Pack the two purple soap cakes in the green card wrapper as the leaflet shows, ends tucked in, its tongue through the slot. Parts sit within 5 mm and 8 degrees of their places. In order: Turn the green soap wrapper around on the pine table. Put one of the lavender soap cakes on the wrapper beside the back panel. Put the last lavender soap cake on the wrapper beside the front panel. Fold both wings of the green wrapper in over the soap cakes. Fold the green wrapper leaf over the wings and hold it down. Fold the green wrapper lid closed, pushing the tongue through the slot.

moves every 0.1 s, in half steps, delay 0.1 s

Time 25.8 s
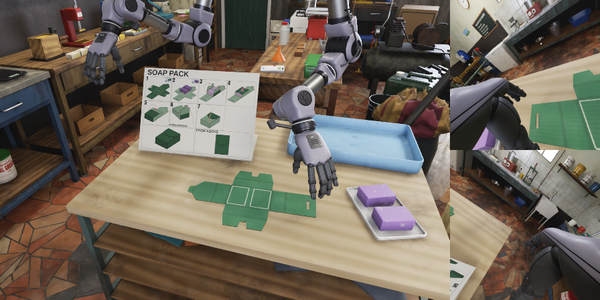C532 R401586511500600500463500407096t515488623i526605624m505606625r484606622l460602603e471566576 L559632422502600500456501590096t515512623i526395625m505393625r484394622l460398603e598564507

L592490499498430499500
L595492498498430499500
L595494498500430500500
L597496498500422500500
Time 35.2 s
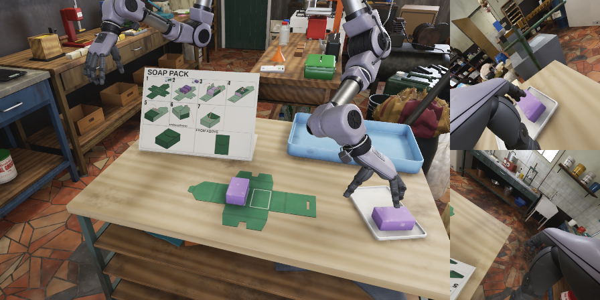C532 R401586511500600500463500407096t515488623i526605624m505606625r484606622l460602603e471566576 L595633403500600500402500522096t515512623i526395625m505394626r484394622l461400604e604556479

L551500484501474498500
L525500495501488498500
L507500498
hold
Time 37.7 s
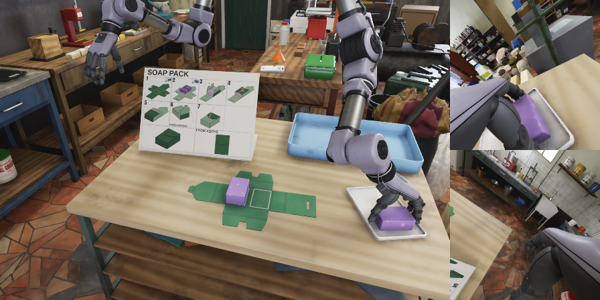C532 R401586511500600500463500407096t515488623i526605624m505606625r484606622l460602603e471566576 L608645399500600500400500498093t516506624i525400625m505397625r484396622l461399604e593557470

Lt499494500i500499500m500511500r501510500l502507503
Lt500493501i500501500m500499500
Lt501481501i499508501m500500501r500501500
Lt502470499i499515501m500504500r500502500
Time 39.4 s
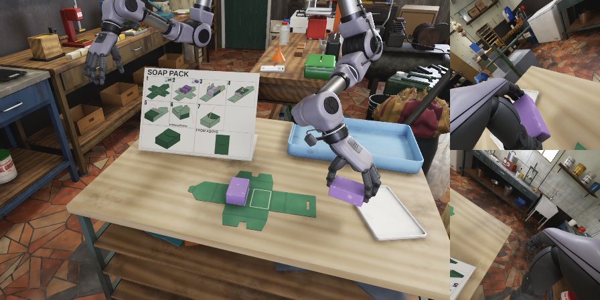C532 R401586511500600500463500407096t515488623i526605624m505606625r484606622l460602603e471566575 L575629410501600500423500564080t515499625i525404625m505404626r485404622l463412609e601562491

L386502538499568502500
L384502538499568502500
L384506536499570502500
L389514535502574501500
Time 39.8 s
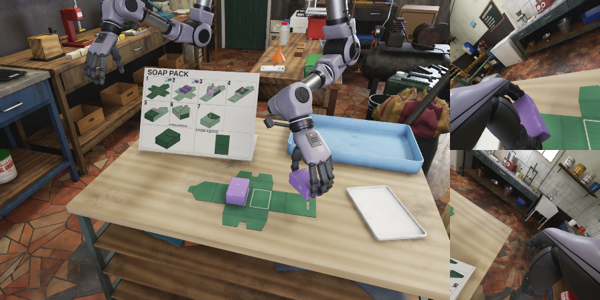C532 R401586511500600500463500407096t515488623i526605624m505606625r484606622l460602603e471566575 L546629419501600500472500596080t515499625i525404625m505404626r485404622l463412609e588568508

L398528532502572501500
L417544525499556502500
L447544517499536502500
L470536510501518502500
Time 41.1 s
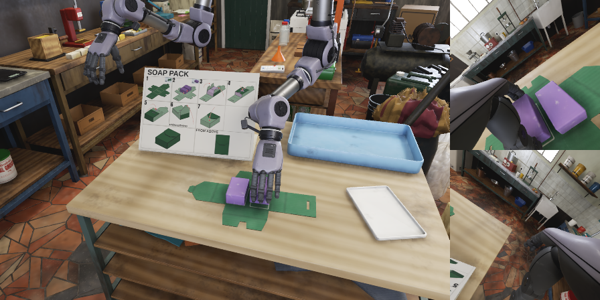C532 R401586511500600500463500407096t515488623i526605624m505606625r484606622l460602603e471566576 L524643427500600500523500597080t515499625i525404625m505404626r485404622l463412609e577569511

L499516502
L500512500
L500508500
hold
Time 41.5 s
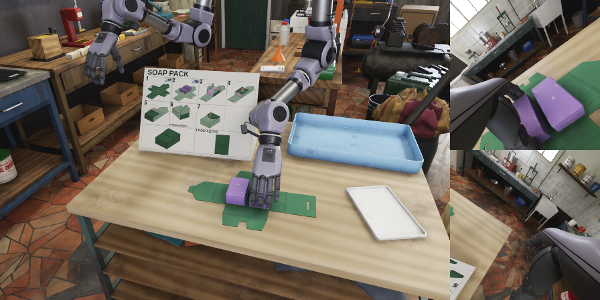C532 R401586511500600500463500407096t515488623i526605624m505606625r484606622l460602603e471566576 L523646427500600500523500597080t516499625i525404625m505404626r485404622l463412609e576569511

hold
Lt501477499i499513501m500505500r500503500l500498499
Lt500492501i500504501m500502500r500501500l500499500
L500498500t500501500i500499500m500499500r500499500l500499500
L500496500
L500488500i500499500m500499500r500499500l500499500
L500476500t501500500i500499500m500499500r500499500l500498499
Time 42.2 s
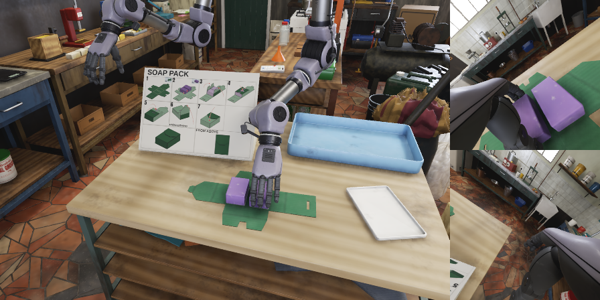C532 R401586511500600500463500407096t515488623i526605624m505606625r484606622l460602603e471566576 L523645427500600500523500597083t516501624i525403625m505403626r485403622l463411609e577569511

L502456501t500502500i500497500m500497500r500497500l499497499
L500440500t500507500i500495500m500493500r499493500l498492497
L500444500t499511499i501493499m500492500r499493500l498489495
L500462500r500495500l498491496
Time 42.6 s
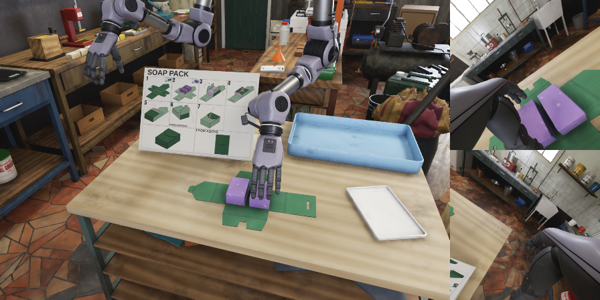C532 R401586511500600500463500407096t515488623i526605624m505606625r484606622l460602603e471566576 L524636427500600500523500597091t516504625i526399625m505399626r484399622l462407608e579569513

L500480500
L500494500r500499500
hold
hold
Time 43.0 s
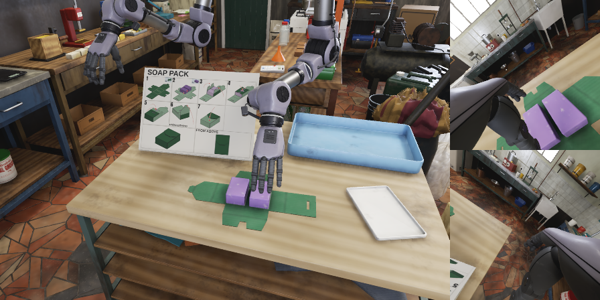C532 R401586511500600500463500407096t515488623i526605624m505606625r484606622l460602603e471566576 L524631427500600500523500597096t515513623i526394624m505394626r484394622l460398603e579569513

R498504493t500502501i500499501m500498500r500498500l500499501 L493494504499508502500t500494502i500502501m500502500r500501500l500501501
R496508486502498499500t500505501i500495501m500495500r500495500l501496502 L482488511499520502500t500491502i500505501m500505500r500505500l501503502
R495510484505498497500t500508501i499492501m500492500r501492500l501494503 L470480522498536501500t500489502i499508501m500508500r501508500l501506503
R495510484504498499500t500509501i499492500m500490500r501491500l501493503 L458472533497550503500t500489500i499509500m500510499r501510500l502507503
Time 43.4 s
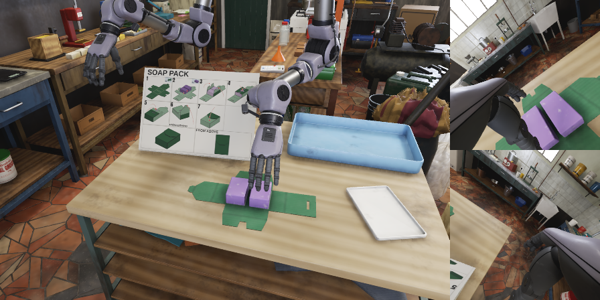C532 R401587510500600501463501407096t515490624i526602626m505604625r484604622l461600604e471566574 L522629428499600500529500596096t515508624i526397625m505396626r484396622l461400604e580569514

R496514480504498499500t500510500i500495498m500489500r501490500l501494503 L452472540496560505500t500492500i499509500m500511500r501510500l502508504
R492520477507496498500t500510500i500497498m500489500r501490500l501494502 L448472539496566505500i499510500m500511500r501510500
R490524470509494497500t500511500i500496499m500490500r501489500l502493502 L448474539496566505500t500498498i499510500m500511500r501510500l501507502
R490528465509494497500t500511500i499493500m500490500r501489500l502492502 L446478540498566506500t500494500i499510500m500510500r501511500l502508501
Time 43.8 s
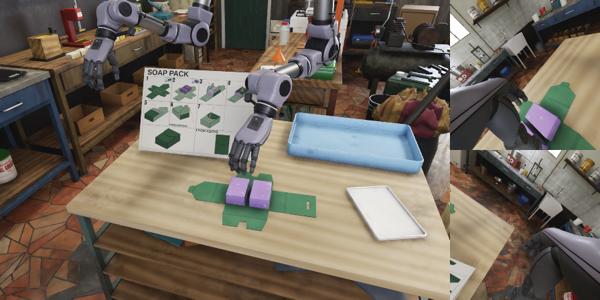C532 R399590506502600505465506406073t515503624i525592625m505590625r485591622l462592608e469564568 L512623436496600497567504574072t515496625i524410626m505409625r485409622l463409608e580568518

R490532465509494497500t500511500i499490500m500489500r501489500l502491501 L448482540498568506500t500491500i499510500m500510500r501511500l502509501
R490532465509494497500t500510500i499489500m500489500r501490500l502490500 L448484539498566506500t500490500i499511500m500511500r501511500l502509500
R489534467509494499500t500509500i499489500m500489500r501490500l502490500 L448486539498564506500t500490500i499511500m500511500r501510500l502510500
R488536469509494499500t500509500i499490500m500495500r500495500l502491500 L446488540498566506500t500490500i499505500m500505500r500505500l502510500
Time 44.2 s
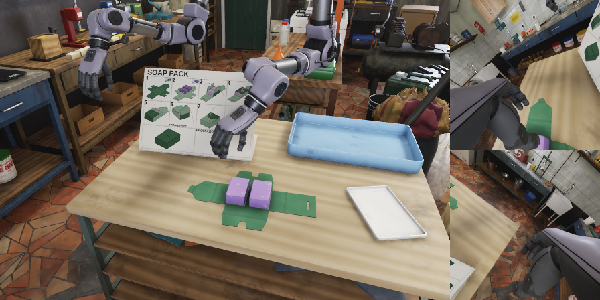C532 R397597498504599513470514406048t515516625i524581625m505577625r487577622l465580610e466560559 L500619445492600497594509533049t515488625i523423626m505423625r487423622l465420610e578569515

R492536472509496499500t500502500i500495500m500495500r500495500l501496500 L448492540499566504500t500490500i500505500m500505500r500505500l501504500
R492536472509496499500t500503500i500495500l501496500 L446494540499568504500t500495499i500505499l501504500
R491532474507496498500t500503499i500498500m500499500 L447498538498568506500t500501500i500502500m500501500l500501500
R492528479505496497500t501515496i499492498m500496498 L447502538498568506500t500499500m500501500l500502500
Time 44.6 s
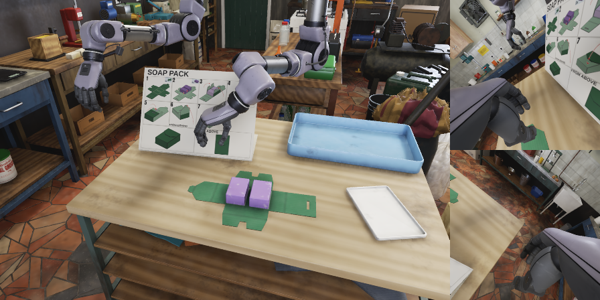C532 R395605492506598520474521406033t515523625i523572625m505569625r487570622l467572610e462555552 L488617454488599500598512483030t515476624i522432625m505431625r487431622l467429610e568570509

R496522484504498499500t500501500i500498500m500499500 L451504537497562503500t500494499i500503499m500502499
R497518489t500506499i500496500m500498500 L453506536497556503500t501483496i499509498m500505499
R497514491502498501500t499494502i500502501m500501501 L467506525499540502500t500499500i500499500m500499500
R499514491m500501500 L478506516499526502500m500498500
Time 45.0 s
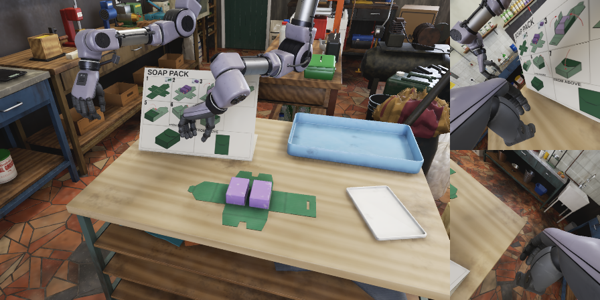C532 R394611489506597524476525406023t516530623i522567625m505567625r487569622l467570610e459551547 L477618462485599503579514440020t516470623i522436624m505433625r487431622l467430610e553569504

R500508494 L489502507500514500500m500498501
hold
hold
R500500500
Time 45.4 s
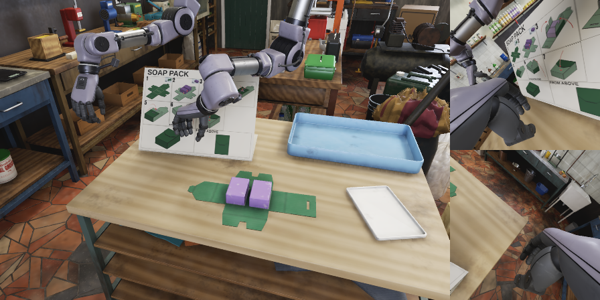C532 R394612487506597525477525406028t515526625i522568625m505568625r487569622l467570610e458550546 L474619464485599505571514431027t515474624i522432625m505432626r487431622l467430610e548567502

B500500501
B501498510
R500500500501500498500 B503494525
B506490541
B507488554
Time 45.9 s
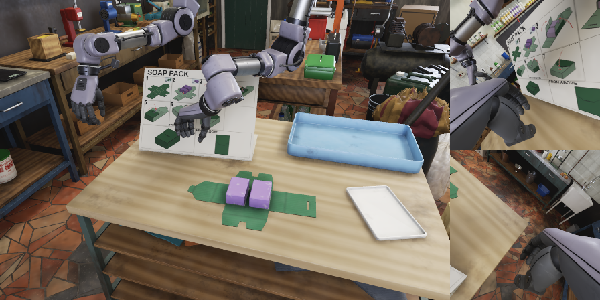C532 R395613483506597525480526405028t515526625i522568625m505568625r487569622l467570610e457549544 L476619462485599504573514433027t515474624i522432625m505432626r487431622l467430610e549567503

B508486563
B509485565
B509486562
B507488554
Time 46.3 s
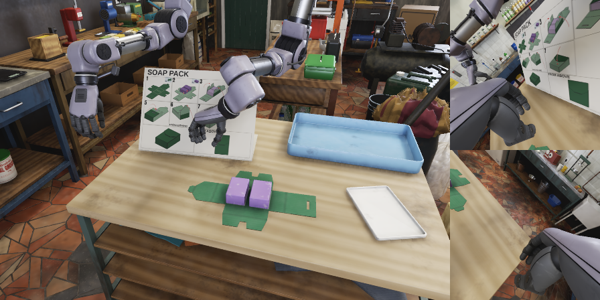C532 R405613457501597526500526403028t515526625i522568625m505568625r487569622l467570610e453549527 L489619454484599501585514450027t515474624i522432625m505432626r487431622l467430610e552568509

L500502500500500500500 B505491541
B503495524
L500500500 B501498511
B500497512
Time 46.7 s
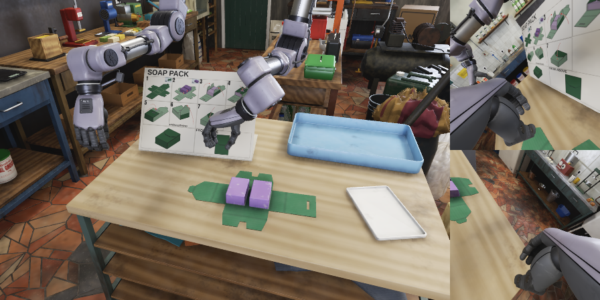C532 R413613444498597526510526404028t515526625i522568625m505568625r487569622l467570610e453549521 L496619450484599500590514459027t515474624i522432625m505432626r487431622l467430610e553568511

B501493526
B502489543
B503486557
B503484565
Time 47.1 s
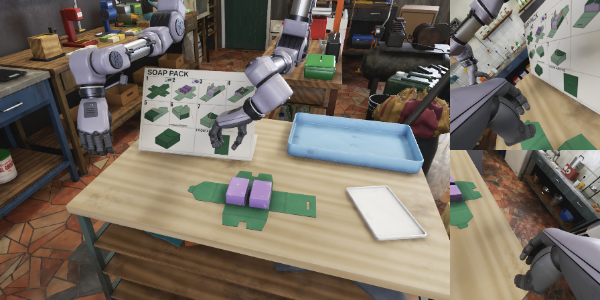C532 R419613437496597526518526405028t515526625i522568625m505568625r487569622l467570610e453549517 L502619449484599499593514466027t515474624i522432625m505432626r487431622l467430610e554568515

B503483566
B503484563
B502486554
B502489541
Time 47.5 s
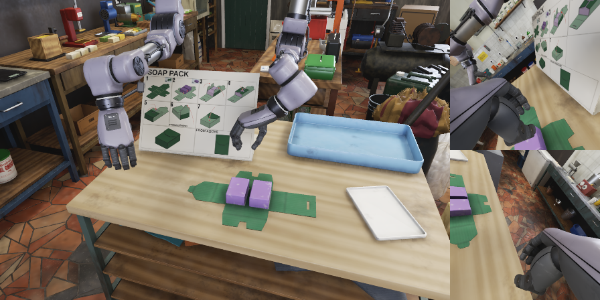C532 R438613421491597524536526410028t515526625i522568625m505568625r487569622l467570610e455549505 L517619449485599495598514485027t515474624i522432625m505432626r487431622l467430610e555568523

B501494525
B500498511
B499497512
B499493526
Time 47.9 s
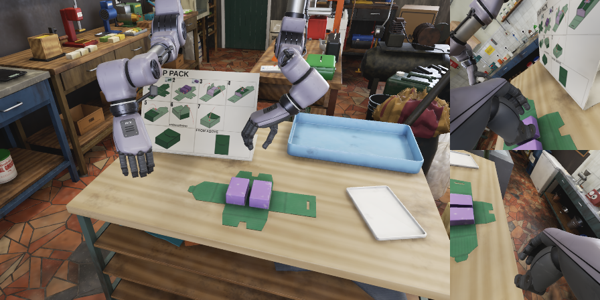C532 R448612414489597523544526414028t515526625i522568625m505568625r487569622l467570610e457549500 L524619449485599494599514494027t515474624i522432625m505432626r487431622l467430610e555568527

B498489543
B497486556
B497484564
B497483565
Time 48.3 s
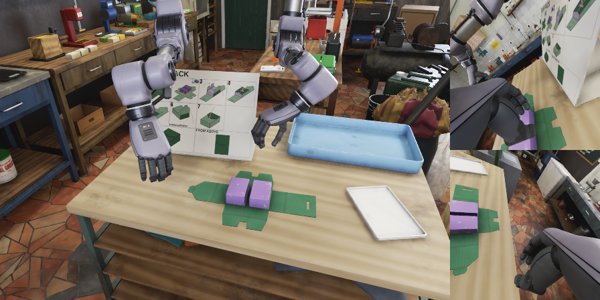C532 R461612409486597522554526420028t515526625i522568625m505568625r487569622l467570610e460549495 L532619453486599492599514506027t515474624i522432625m505432626r487431622l467430610e554568534

B497484561
B498487553
B499490540
B499494524
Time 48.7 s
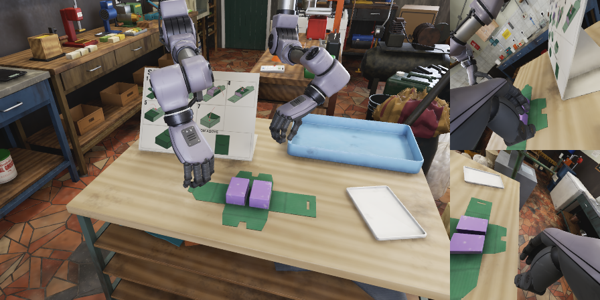C532 R485613404482597519569526432028t515526625i522568625m505568625r487569622l467570610e468549488 L546619461488599490596514526027t515474624i522432625m505432626r487431622l467430610e551568545

hold
hold
hold
hold
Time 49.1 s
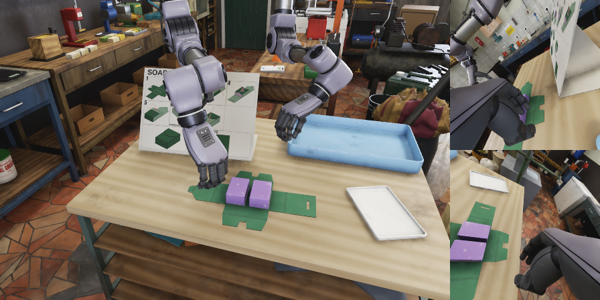C532 R489613403481597518571526434028t515526625i522568625m505568625r487569622l467570610e468549487 L548619462488599489595514528027t515474624i522432625m505432626r487431622l467430610e551568546

hold
R500502500 L500502500
R500512500e500512500 L500512500e500512500
R500528500e500528500 L500528500e500528500
R499542502e500538500 L499542502e500538500
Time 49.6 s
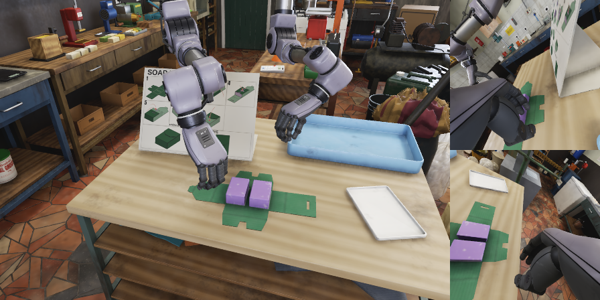C532 R489614403482597518571526434028t515526625i522568625m505568625r487569622l467570610e468550487 L548620462488599489595514528027t515474624i522432625m505432626r487431622l467430610e551568546

R500550500e501538498 L500550500e502540501
R500548500e501540498 L500548500e502540501
R500540500e500540500 L500540500e500540500
R500538500e500540500 L500538500e500540500
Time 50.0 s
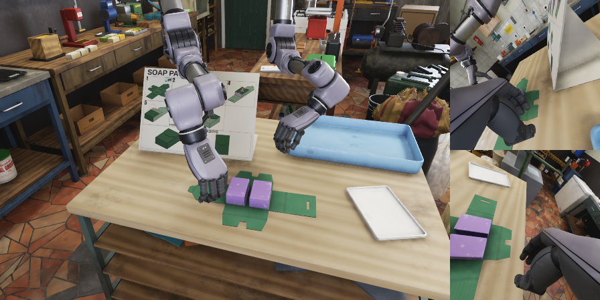C532 R489624404482597518571526434028t515526625i522568625m505568625r487569622l467570610e468558487 L548630463488599490595514528027t515474624i522432625m505432626r487431622l467430610e551577546

R500538500e500540500 L500538500e500540500
R501532498e500540500 L500532500e500540500
R500522500e501538502 L500522500e498538501
hold
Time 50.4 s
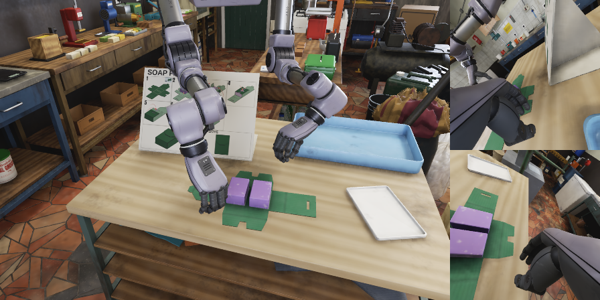C532 R489632403482597518571526434028t515526625i522568625m505568625r487569622l467570610e468568487 L548639462488599490595514528027t515474624i522432625m505432626r487431622l467430610e551586546

hold
R501500498 L501500498
hold
hold
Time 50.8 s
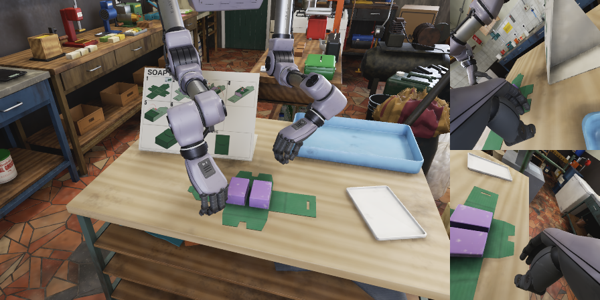C532 R489633403482597518571526434028t515526625i522568625m505568625r487569622l467570610e468570487 L548639462488599489595514528027t515474624i522432625m505432626r487431622l467430610e551588546

Rt502500500i500502500
Rt523511499i501515501m500510503r500503501
Rt545530488i505546493m500528504r498517502l498507499
Rt547548471i506557483m500560494r496548496l495524495
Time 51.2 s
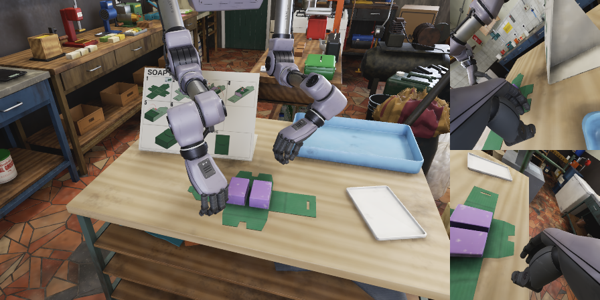C532 R488633403482597518571526434033t541537623i524589626m505581628r487575623l467572609e468570487 L548639462488599489595514528027t515474624i522432625m505432626r487431622l467430610e551588546

Rt524558458i506551474m500569477r494560484l491540486
Rt495549463i503525483m500547478r495551475l492538482
Rt487529479i501511491l494525482
Rm500503497r499510491
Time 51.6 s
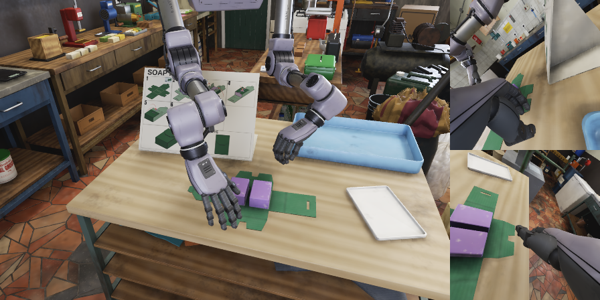C532 R489633403482597518571526434031t564596579i530637603m505647609r481637605l458614594e468570487 L548639462488599489595514528027t515474624i522432625m505432626r487431622l467430610e551588546

Rt495499503i500496504m500483511r500497503l499504496
Rt493490511i499488510m500434518r504461521l502489508
Rt487484515i497478516m500400485r508411506l512445516
Rt479480514i498482512m500418444r508405460l517419486
